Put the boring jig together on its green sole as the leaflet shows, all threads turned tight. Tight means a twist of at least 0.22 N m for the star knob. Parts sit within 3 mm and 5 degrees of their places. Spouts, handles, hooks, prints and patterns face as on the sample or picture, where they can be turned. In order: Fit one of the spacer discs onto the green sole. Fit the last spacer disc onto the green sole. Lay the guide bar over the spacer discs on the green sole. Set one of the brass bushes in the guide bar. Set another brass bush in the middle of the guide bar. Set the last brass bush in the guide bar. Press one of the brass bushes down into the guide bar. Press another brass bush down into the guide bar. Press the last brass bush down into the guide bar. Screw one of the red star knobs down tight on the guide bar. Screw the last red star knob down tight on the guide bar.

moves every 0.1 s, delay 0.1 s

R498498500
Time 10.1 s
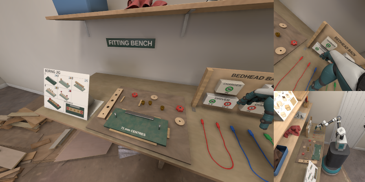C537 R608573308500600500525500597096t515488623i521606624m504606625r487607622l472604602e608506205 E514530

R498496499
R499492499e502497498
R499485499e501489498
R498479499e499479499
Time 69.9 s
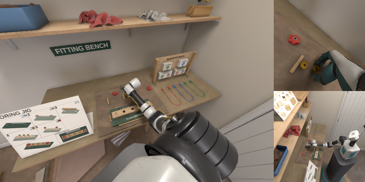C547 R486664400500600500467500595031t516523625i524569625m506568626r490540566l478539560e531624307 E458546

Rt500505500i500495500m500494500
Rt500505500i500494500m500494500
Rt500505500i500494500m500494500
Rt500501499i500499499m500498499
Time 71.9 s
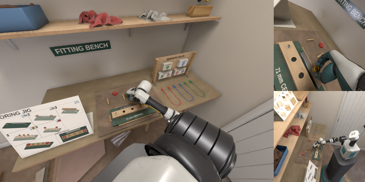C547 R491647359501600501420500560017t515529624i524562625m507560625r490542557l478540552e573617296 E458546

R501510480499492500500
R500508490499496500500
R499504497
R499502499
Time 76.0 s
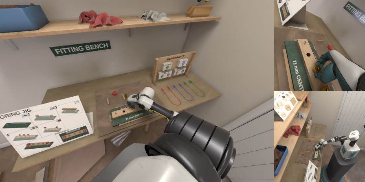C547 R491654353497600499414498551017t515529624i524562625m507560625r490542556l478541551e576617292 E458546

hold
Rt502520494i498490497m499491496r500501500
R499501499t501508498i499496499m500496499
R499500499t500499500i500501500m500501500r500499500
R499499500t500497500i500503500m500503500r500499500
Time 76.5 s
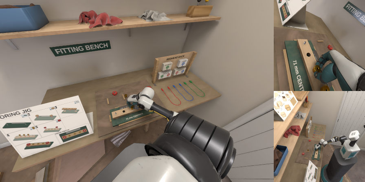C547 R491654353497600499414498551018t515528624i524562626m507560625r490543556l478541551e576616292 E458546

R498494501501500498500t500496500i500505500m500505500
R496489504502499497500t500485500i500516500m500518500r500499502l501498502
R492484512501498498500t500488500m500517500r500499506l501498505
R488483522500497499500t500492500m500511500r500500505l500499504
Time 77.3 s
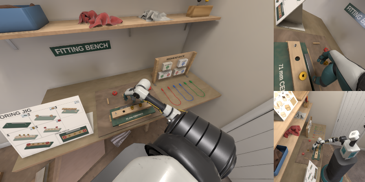C547 R485647368500600500410500544051t515514624i524580626m507579625r490541562l478540557e558620305 E458546

R479506546501493500500r500500502
R479510544501494500500r500500502l500500501
R483513536501495500500l501500501
R487515528501496500500r500499501
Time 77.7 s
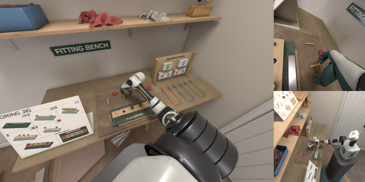C547 R477651386500600500407500536051t515514624i524580626m507579625r490541565l478540558e538618314 E458546

R493514517
R496511507501499500500l500499501
R499505501
hold
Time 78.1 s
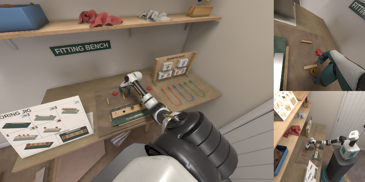C547 R474656393500600500406500533051t515514624i524580626m507579625r490540566l479539559e532617316 E458546

hold
hold
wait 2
R501498498
hold
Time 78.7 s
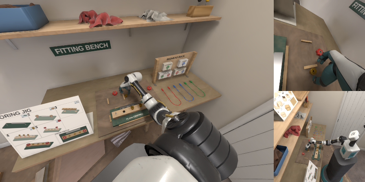C547 R474657393500600500406500533051t515514624i524580626m507579625r490540566l479539560e532617316 E458546

hold
hold
R501504499t500505500i500495500m500495500
R501509499
R501513498t500505500i500495500m500495500
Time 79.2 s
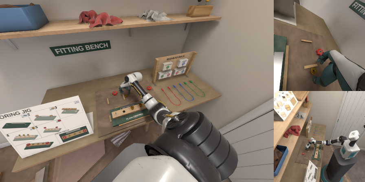C547 R475658393500600500406500533046t515516624i524577626m507576625r490540566l479539560e532617316 E458546

R500512499t500504500i500494500m500495500
R501511499500500500500t500504500i500494500m500495500
R500508499t500504500i500494500m500495500
Rt500504500i500494500m500495500
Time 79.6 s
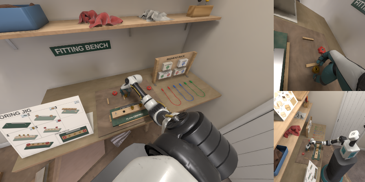C547 R475663393500600500406500533034t515521624i524570626m507570625r490540566l479539560e532618315 E458546

Rt500504500i500494500m500495500
Rt500504500i500494500m500495500
Rt500505500i500494500m500495500
Rt500505500i500493500m500495500
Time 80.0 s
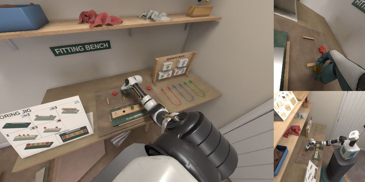C547 R475664393500600500406500533023t515526625i524563626m507564625r490540566l479539560e531618315 E458546

Rt499500500i499498500m500497500
Rt501510498i499494498m500496498r500500499l500500499
Rt502520494i498491496m499492496r500500497l501500497
R500494498t503528490i498487495m499489494
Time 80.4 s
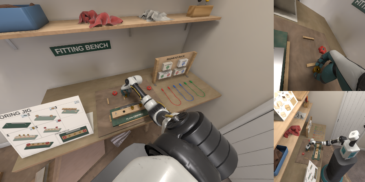C547 R475664393500600500406500533019t515526625i524560626m507562625r490540565l478539559e531618315 E458546

R500488497500499500500r500500497l501501497
R500478492500497500500i497486495m500488495r500500497l501501497
R500471484500494500500r500500497
R500467471500488500500r500500497l500500498
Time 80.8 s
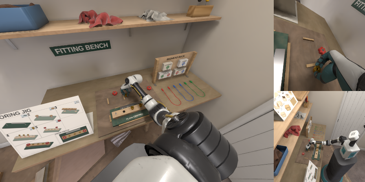C547 R475660392500600500405500531017t515529624i525560626m506561625r490540562l479540556e533618315 E458546

R501469459500483500500
R501474453500481500500m499487494r500501497l500500498
R500481450499480500500
R500488451499479500500
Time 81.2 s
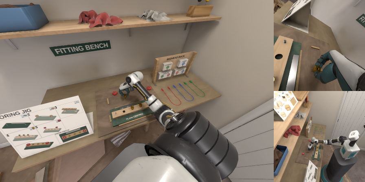C547 R475648376500600501400500509017t515529624i524561626m506562625r491540558l479540553e543619312 E458546

R500492451499479500500r499501499l500501499
R500497452499480500500
R500501453499480500500
R500506459499483500500t502525491i497485494r500501499l500501499
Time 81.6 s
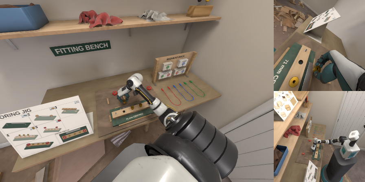C547 R475646357500600500402500481017t516529624i524561626m506561625r490541557l479541552e548622307 E458546

R500509468500487500500
R499510480500492500500
R499508490500496500500
R499504496499498500500
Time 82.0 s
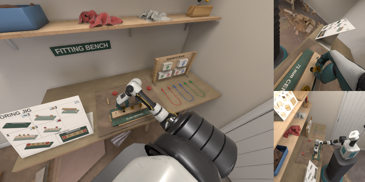C547 R475650346500600501406500465017t515529624i524560626m506561625r490542556l478542551e548625302 E458546

hold
hold
hold
R500499499
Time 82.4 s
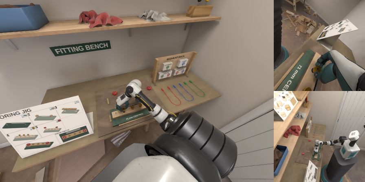C547 R475651346500600500407500464017t515529624i524560626m506561625r490542556l478542551e548625302 E458546

R500501499500500501500
R500503499
R499503499500500501500
R499502499
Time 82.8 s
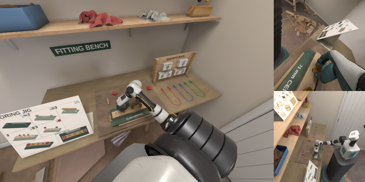C547 R475652346499600500407499464017t515529624i524560626m506561625r490542556l478542551e549625301 E458546

R499503499
R499504499
R499504499
R500504500
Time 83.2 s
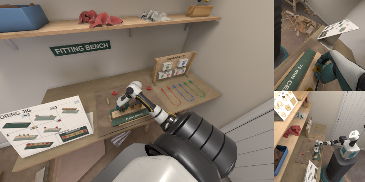C547 R475654346498600500407498464017t515529624i524560625m506561625r490542556l478542551e548625301 E458546

R500504500
hold
hold
R499499500
